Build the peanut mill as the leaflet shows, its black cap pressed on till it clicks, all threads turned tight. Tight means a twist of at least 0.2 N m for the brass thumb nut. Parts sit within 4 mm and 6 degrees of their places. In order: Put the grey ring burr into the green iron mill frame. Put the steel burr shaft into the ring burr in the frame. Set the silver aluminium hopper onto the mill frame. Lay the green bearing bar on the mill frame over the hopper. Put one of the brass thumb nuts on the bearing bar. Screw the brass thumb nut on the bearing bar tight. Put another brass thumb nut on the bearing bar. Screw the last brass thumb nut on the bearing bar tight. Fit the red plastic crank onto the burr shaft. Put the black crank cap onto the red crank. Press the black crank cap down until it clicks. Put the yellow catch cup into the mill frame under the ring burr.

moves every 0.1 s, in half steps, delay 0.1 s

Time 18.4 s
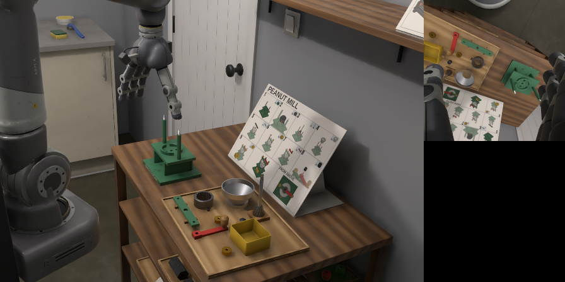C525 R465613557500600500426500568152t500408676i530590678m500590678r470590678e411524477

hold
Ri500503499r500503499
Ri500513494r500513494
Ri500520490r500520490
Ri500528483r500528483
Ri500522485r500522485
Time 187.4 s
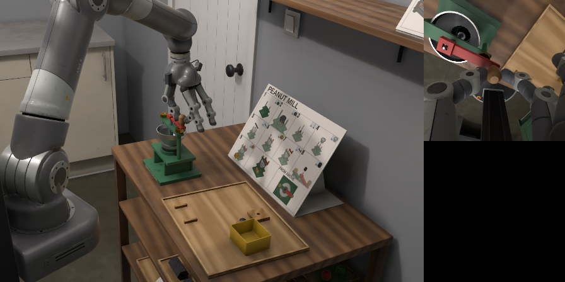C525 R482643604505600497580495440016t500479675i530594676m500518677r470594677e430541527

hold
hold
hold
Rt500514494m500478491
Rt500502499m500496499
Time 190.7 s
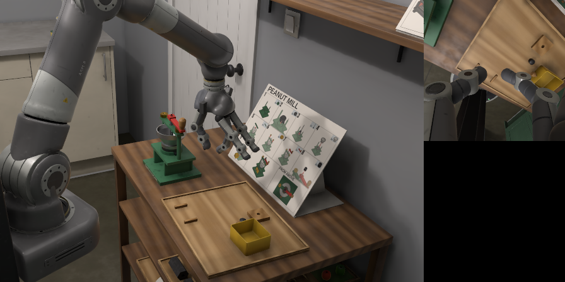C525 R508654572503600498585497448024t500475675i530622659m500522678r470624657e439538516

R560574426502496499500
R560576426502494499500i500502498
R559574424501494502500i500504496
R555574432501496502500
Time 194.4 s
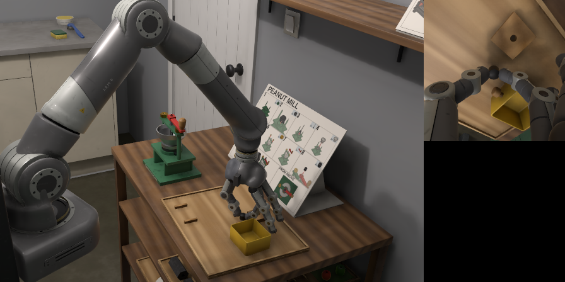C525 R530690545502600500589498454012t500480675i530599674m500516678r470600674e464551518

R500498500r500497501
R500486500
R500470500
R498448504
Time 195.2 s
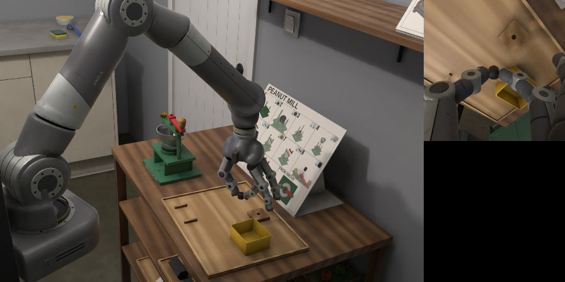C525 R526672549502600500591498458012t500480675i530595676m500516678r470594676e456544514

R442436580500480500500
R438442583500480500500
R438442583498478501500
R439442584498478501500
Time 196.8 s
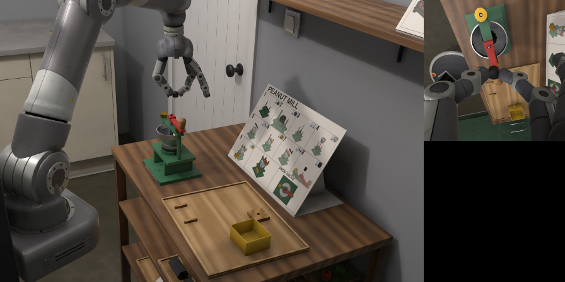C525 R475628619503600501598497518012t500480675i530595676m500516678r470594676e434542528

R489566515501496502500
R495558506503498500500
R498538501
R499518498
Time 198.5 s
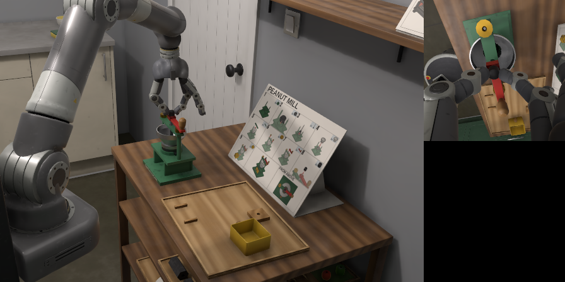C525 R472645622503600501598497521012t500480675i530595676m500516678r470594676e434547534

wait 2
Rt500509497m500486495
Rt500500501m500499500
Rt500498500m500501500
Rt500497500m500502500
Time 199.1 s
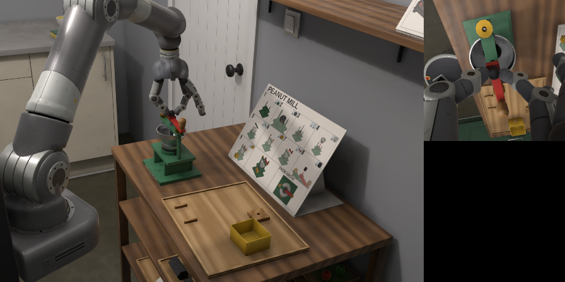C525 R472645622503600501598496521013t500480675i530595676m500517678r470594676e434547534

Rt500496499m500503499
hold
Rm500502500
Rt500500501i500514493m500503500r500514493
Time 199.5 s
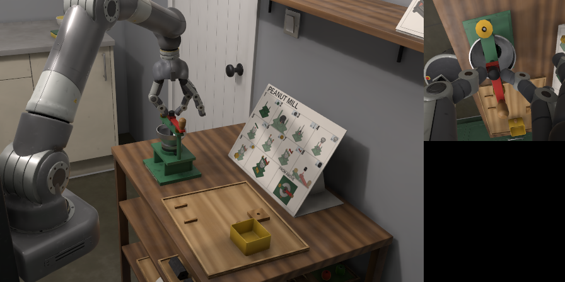C525 R472646622503600501598497521020t500476675i530595676m500520678r470594676e434547534

R500494500i500520489r500517491
R500488500500500503500i500522486r500517490
R500482500498500504500t500499500i500516489r500516489
R500480500498500504500t500499500i500511491r500513490
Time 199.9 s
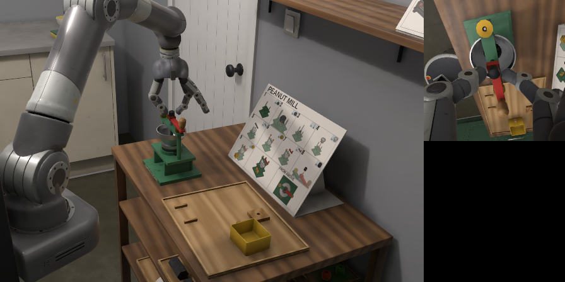C525 R472645622503600501598497521023t500476676i530609669m500522678r470607670e435547534

R499484498t500506500i500507494m500496501r500511491
R499490498500500503500t500506500i500503497
Rm500495500
Rt500506500m500494500
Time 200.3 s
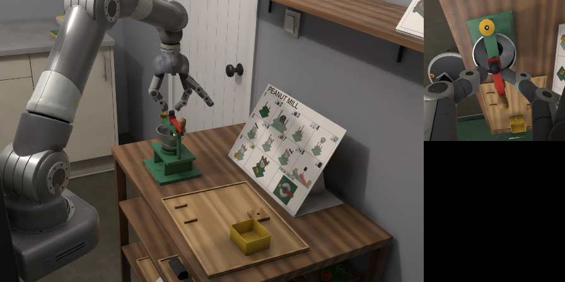C525 R472641622500600500598500521018t500479676i530620661m500520679r470623658e435547534

R500500500t500506500m500494500
Rt500506500m500494500
Rt500506500m500494500
Rt500506500m500494500
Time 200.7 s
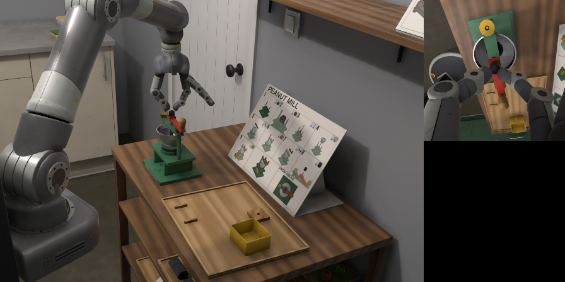C525 R472641622500600500598500521007t500484676i530621660m500515679r470624657e435547534

Rt500502500m500497500
R500502500t500509496i500502498m500487494r500498502
R500506500t500518492i500498501m500473486r500496504
R500510500t500520490i500493506m500470483r500493506
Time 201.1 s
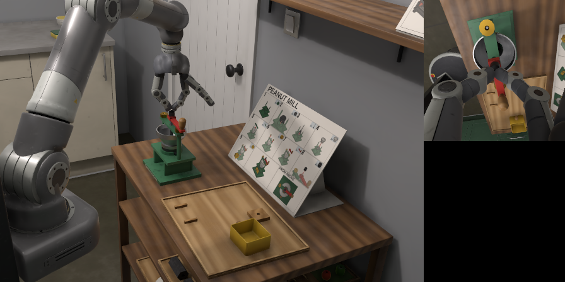C525 R472641622500600500598500521000t500489676i530621660m500509678r470624657e435547534

R499514498t500513494i500488509m500480490r500492506
R499518498t500506497i500488508m500489495r500492506
R500522500t500503499i500492505m500494498r500492506
R500524500i500501499r500492505
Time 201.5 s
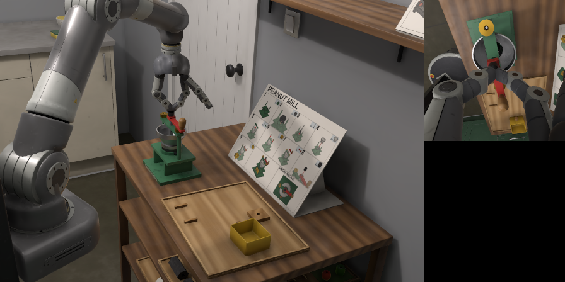C525 R472642622500600501598500521000t500491675i530611668m500508677r470617663e435547534

R497526500i500505496r500494504
R497532500t500505499i500505496m500491498r500501500
R497536500i500505496r500505497
R497540500i500505496r500505496
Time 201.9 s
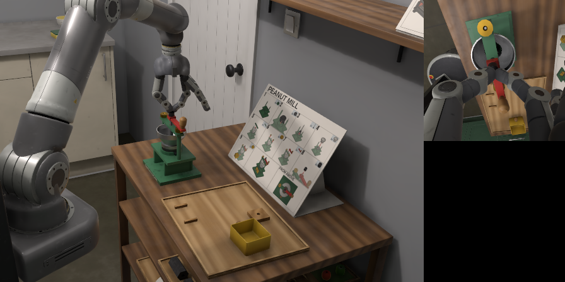C525 R473642622501600501598499521000t500490675i530609669m500509677r470608669e435547534

R497546500i500505497r500504497
R497550500
R501504504500500500500
hold
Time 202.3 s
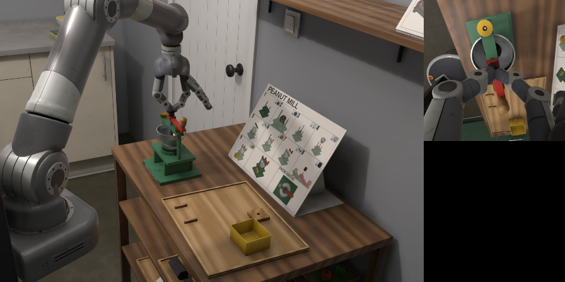C525 R473642622501600502598499521000t500490676i530615665m500509677r470615665e435547534

Ri500500499r500501499
R502506499t500505498
R501506502498500501500i500501499
hold
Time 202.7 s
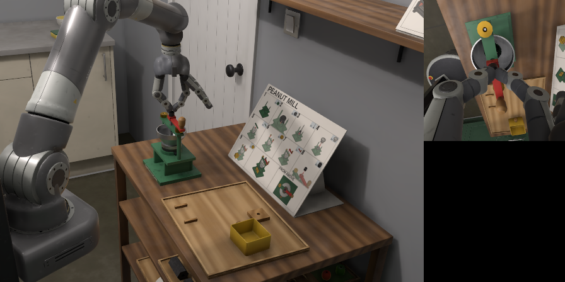C525 R473642623501600502598498521000t500490676i530615664m500509678r470616664e435547534

R500504500t500504498i500501499m500493497
R502498499t500499499i500503498m500498498r500504497
R503492500t500494499i500507495m500505499r500507495
R501488502t500492500i500508494m500507500r500508494
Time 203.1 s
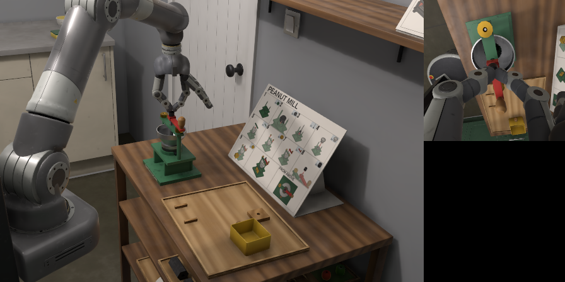C525 R473642623501600501598499521000t500490676i530617663m500509678r470617663e435547534

R500490500t500493500
hold
Rm500502500
hold
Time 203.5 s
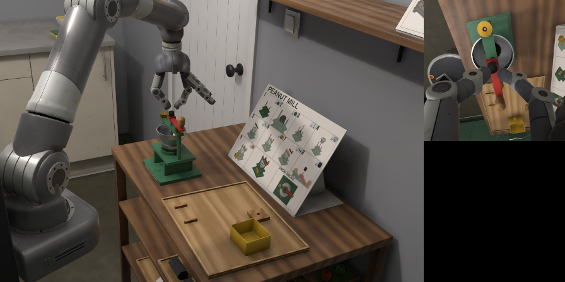C525 R473640623501600501598499521010t500482676i530625657m500516678r470624658e435547534

hold
R500486500t500493500m500508500
R500470497t500491500m500509500
R507454485498500497500
R515450472495500493500
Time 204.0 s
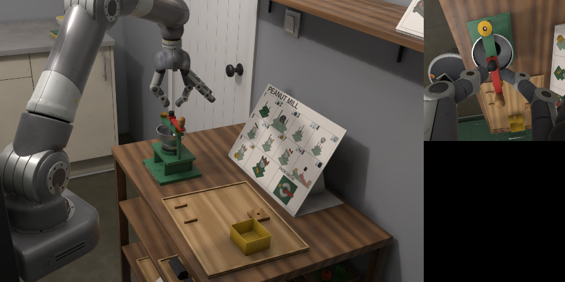C525 R473637623501600501598499521021t500477676i530625657m500521678r470623658e435546533

R524470451491498491500
R535498431486498488500
R545518415483498483500
R548530405482496481500
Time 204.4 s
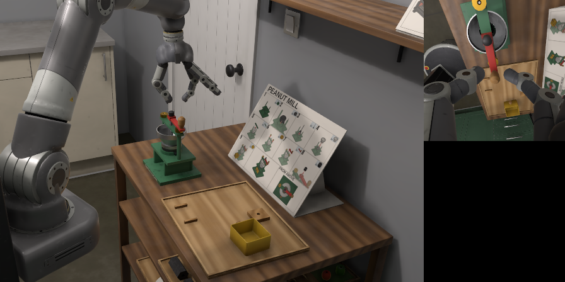C525 R478631612508600495597493522029t500473676i530625657m500525678r470623658e433542527

R549534399482496481500
R551536398481494479500
R551538398481494479500
R551538398481494479500
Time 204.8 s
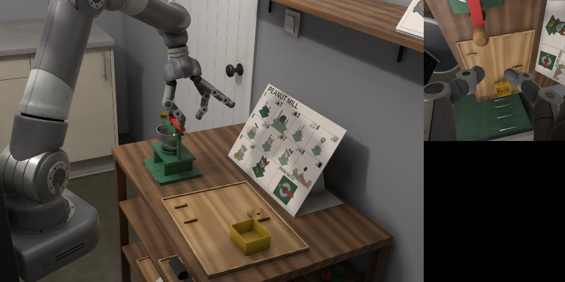C525 R490638590522596483595483527029t500473676i530625657m500525678r470623658e430537521

R552536397481494479500
R552536397481492479500
R552540400482492481500
R551548403483492483500
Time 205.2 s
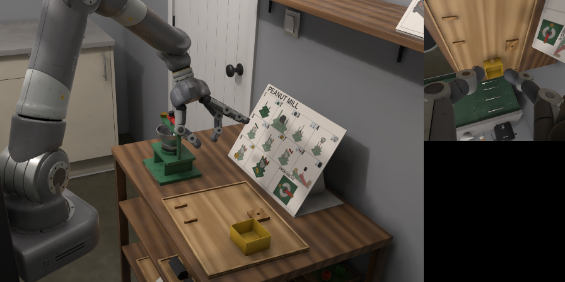C525 R502646567538588472590473535029t500473676i530625657m500525678r470623658e428534516

R550562411484494484500
R548578422488494486500
R546592436490494490500
R542598448494496492500
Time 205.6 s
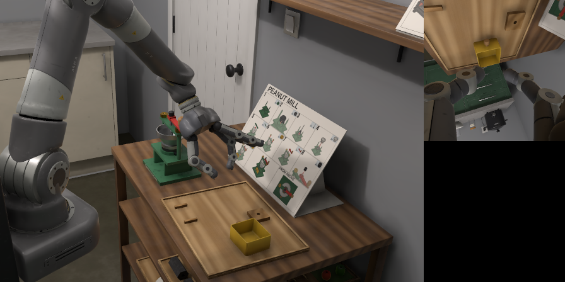C525 R512656549548581465585468542029t500473676i530625657m500525678r470623658e431536519

R535594466
R524582478
R516560488
R511540492
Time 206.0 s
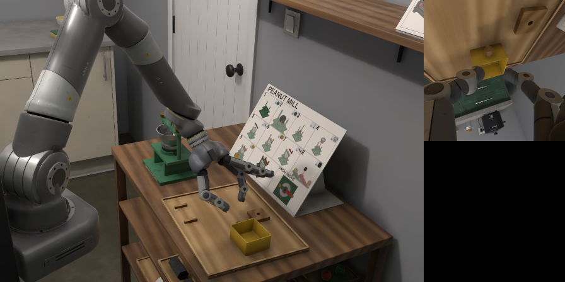C525 R521678539552577463583466545029t500473676i530625657m500525678r470623658e438545531

R507518495
R502506499
hold
hold
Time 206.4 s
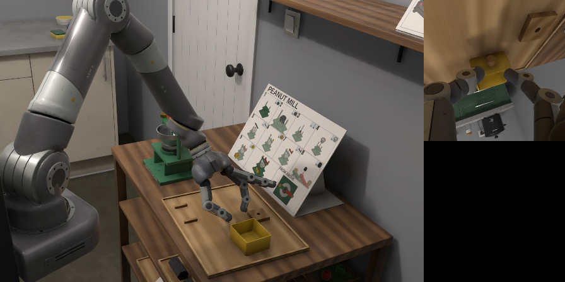C525 R522684538552577463582465545029t500473676i530625657m500525678r470623658e440549534

R503510498498500501500
R507522493
R510532493
R510536493
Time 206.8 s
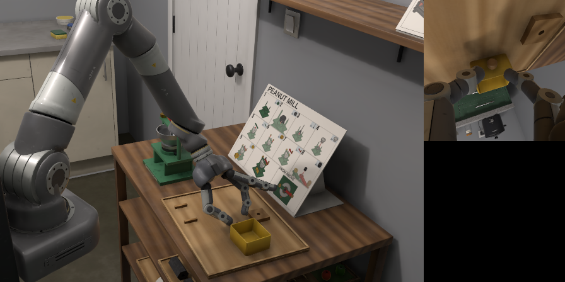C525 R523686537552577463583466545029t500473676i530625657m500525678r470623658e441550535

R508528494
R505518497
hold
R502502499
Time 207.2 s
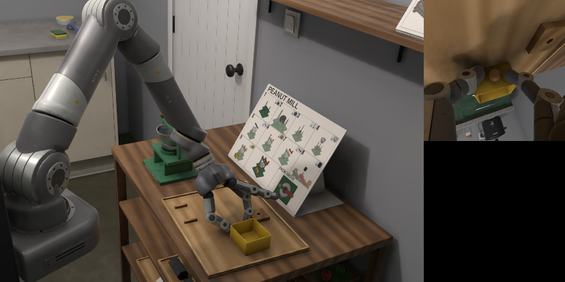C525 R525693536552577463583466545029t500473676i530625657m500525678r470623658e443555539

Rt500504500m500496500
R500500500m500495500
Rt500504500
Rt500504500m500495500
Rt500504500m500495500
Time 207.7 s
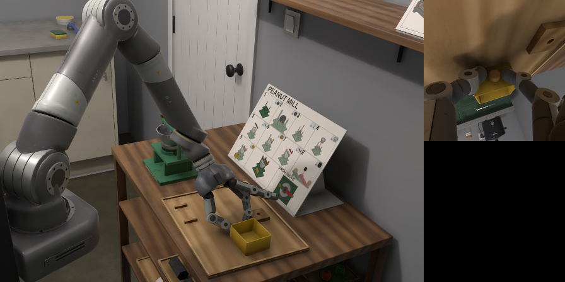C525 R525693536552577463583466545022t500476676i530625657m500521678r470623658e443555539

Rt500504500m500495500
Rt500504500m500495500
Rt500503499m500494498r500501499
Rt500512495i500496503m500480491r500498502
Rt500521490i500493506m500467482r500494505
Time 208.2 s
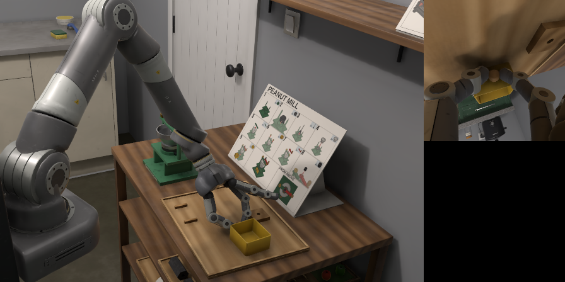C525 R525693536552577463583466545013t500480676i530625657m500517678r470623659e443555539

Rt500524489i500492506m500464480r500491507
Rt500524489i500492506m500464480r500491507
Ri500492506r500494505
Ri500492505r500497502
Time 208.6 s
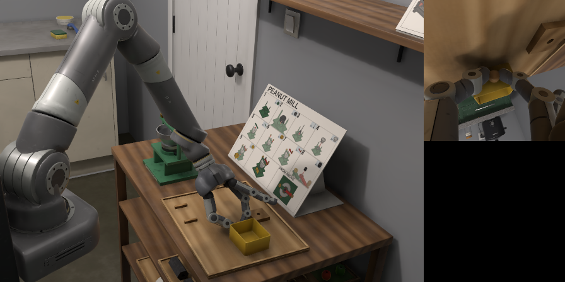C525 R525693536552577463583466545010t500482675i530615664m500515677r470611669e443555539

Ri500492505
R500498500i500492505r500498501
R500486500i500492505r500497502
R494472502499498498500i500492505r500497502
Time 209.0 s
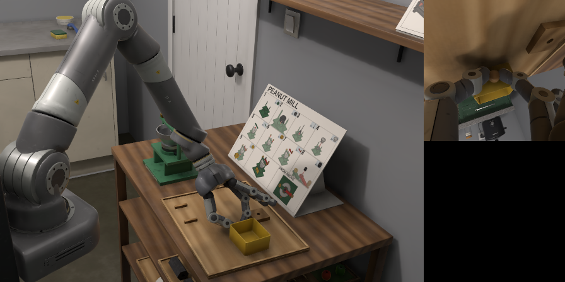C525 R525692536552577463583466545010t500482675i530606671m500515677r470608670e443555539

R478462511499492498500i500492504r500496502
R459460522500482500500r500499501e465460471
R434466534498472501500r500499500e449458472
R412474542497466500500i500497501r500499501e433464478
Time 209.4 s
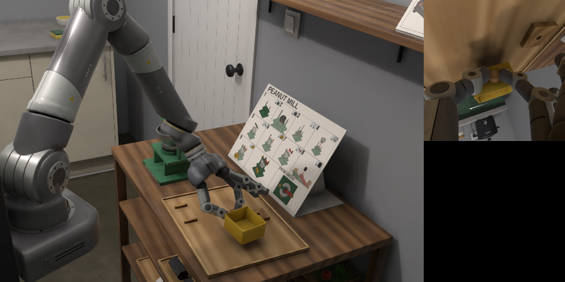C525 R518684540556577468578466553010t500482675i530597675m500515677r470606672e438548534

R401478550499460498500r500502499e428466475
R398478553499458498500e434468468
R396478551499458498500
R398478553499458498500
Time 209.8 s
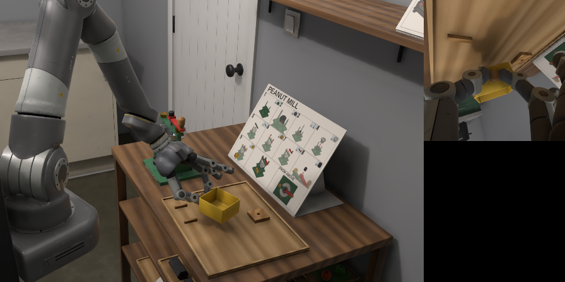C525 R496679551564576486557466575010t500482675i530595676m500515677r470605672e423540528

R398478553499458498500
R398478553499458498500
R399478551500460500500
R399478554500458500500
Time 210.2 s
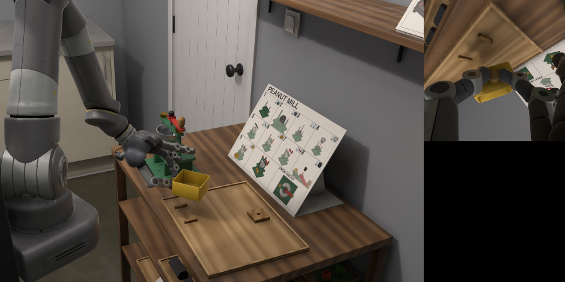C525 R473674564566575507529465589010t500482675i530595676m500515677r470606672e412534519

R399478554499458498500
R400478553499458498500
R400478553500458500500
R400478553500458500500
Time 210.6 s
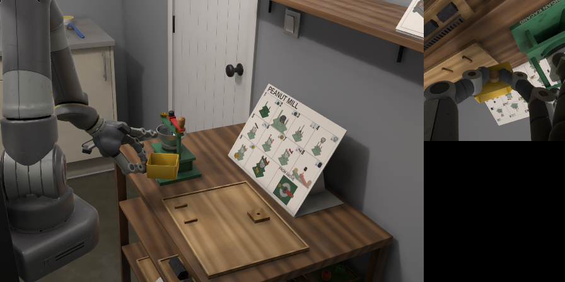C525 R453670574562574525503466594010t500482675i530595676m500515677r470606672e407531511

R401482555500458500500
R407488556500458500500
R429506555502462499500
R455526554502468499500
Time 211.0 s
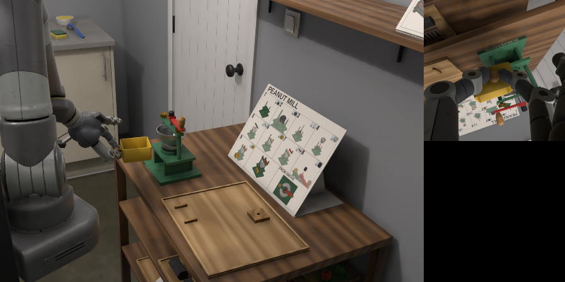C525 R429666588549574546469466589010t500482675i530595676m500515677r470606672e404530507

R487554551500476500500
R515572543501484502500
R535576532501492502500
R541568523e505544577
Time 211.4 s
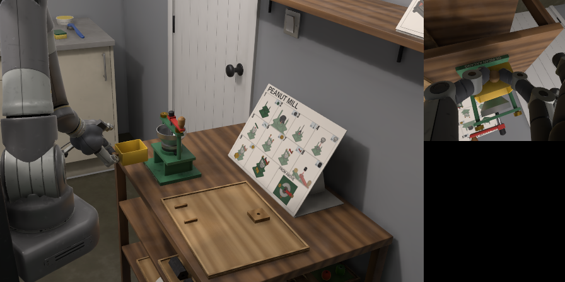C525 R428678599542574553455466583010t500482675i530595676m500515677r470606672e401536520

R535550515e506536557
R525532507
R514516502
hold
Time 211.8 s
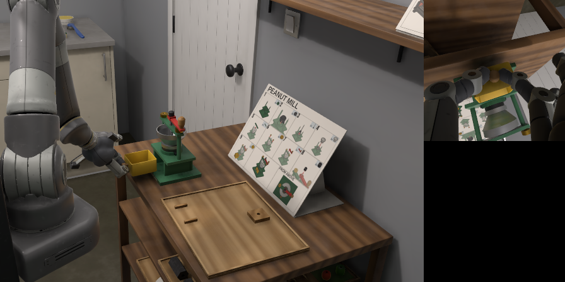C525 R433688602542574553455466583010t500482675i530595676m500515677r470606672e403543533

hold
hold
R504506502
R506512505501502502500
R509512506
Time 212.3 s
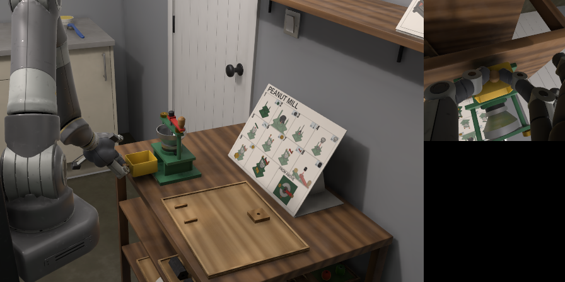C525 R434689602542574553455466583010t500482675i530595676m500515677r470606672e403544535

R512508506501502502500
R515502507
R519500509
R519500509
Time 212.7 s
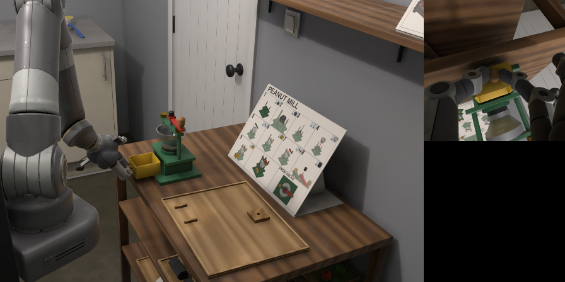C525 R437691604541574553457464583010t500482675i530595676m500515677r470606672e405546537

R520500508
R522498511
R526498513
R529500514
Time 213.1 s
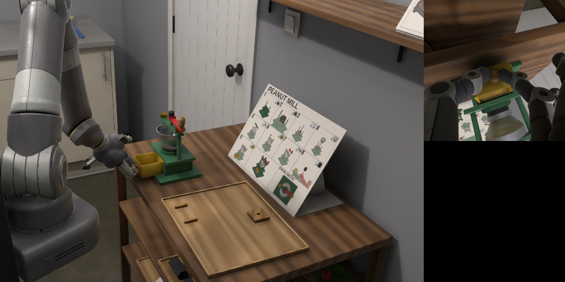C525 R441691606541574553457465583010t500482675i530595676m500515677r470606672e408546538

R529500514
R530498515e508506504
R530498515e508506504
R529498514
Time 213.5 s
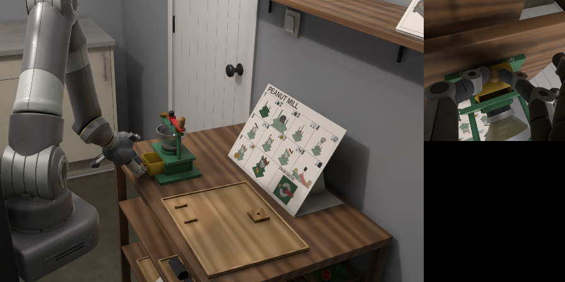C525 R448691610541574553457465583010t500482675i530595676m500515677r470606672e411547539

R529500514
R526500513
R524500513
R519500509
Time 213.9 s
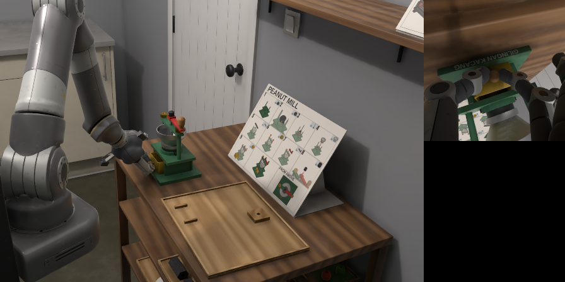C525 R453691612541574553457465583010t500482675i530595676m500515677r470606672e414548540

R513500505
R511500505
R509502506
hold
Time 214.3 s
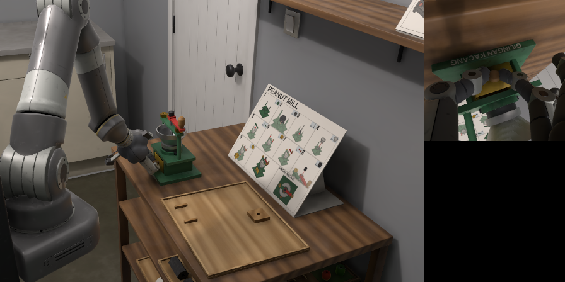C525 R458691615541574553457465583010t500482675i530595676m500515677r470606672e417549541

hold
hold
Rt500512495m500481492r500501499
Rt500501500m500499500r500501500
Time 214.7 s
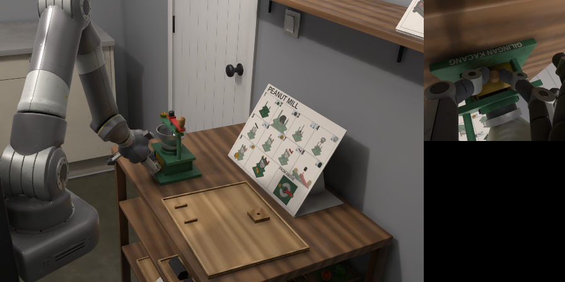C525 R458691615541574553457465583010t500482675i530595676m500515677r470606672e417550541

Rt500498500m500501500
R502500499t500497500m500502500r500501499
Rt500496499m500502499
Rt500493500i500509496m500507500r500505497
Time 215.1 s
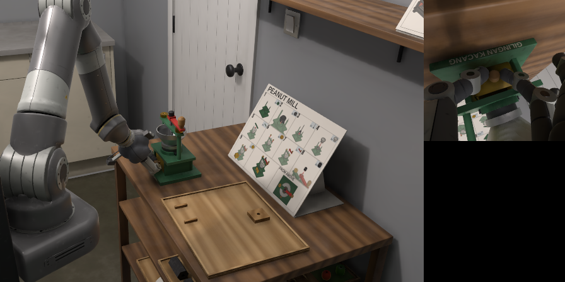C525 R458691615541574553457464583016t500479675i530595676m500518678r470606672e417550541

Rt500493501i500517491m500507500r500512492
Rt500495501i500517491r500512491
R500500500i500516489r500511491
Rt500497501i500514489r500509492
